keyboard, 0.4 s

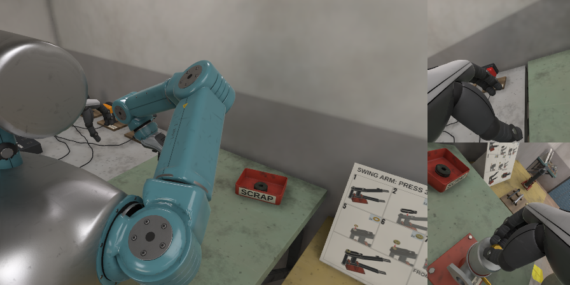R -111 485 703, 1 100 2, 89 0 -45, 11, tips 21 36 123, 21 60 124, 4 65 126. L -347 419 871, 30 95 14, -17 19 -97, 70, tips 16 -4 124, 22 -89 125, 4 -89 125. Base. Camera 1460, 0 47 88, 100 -1 0

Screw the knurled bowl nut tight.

R> z21 thumb -1 -3 0 index 0 3 0 middle 0 2 0
